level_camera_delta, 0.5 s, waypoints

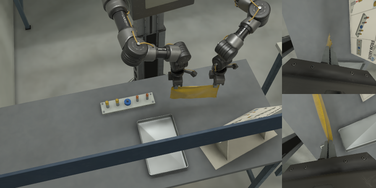R 151 1469 1008, 0 100 0, 3 0 -100, 2. L 363 1468 1013, 0 100 0, 3 0 -100, 2. Base. Camera 1690, -2 84 55, 100 3 0

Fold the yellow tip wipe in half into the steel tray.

R498500500500501500498 L498500498500501500498 B585488338
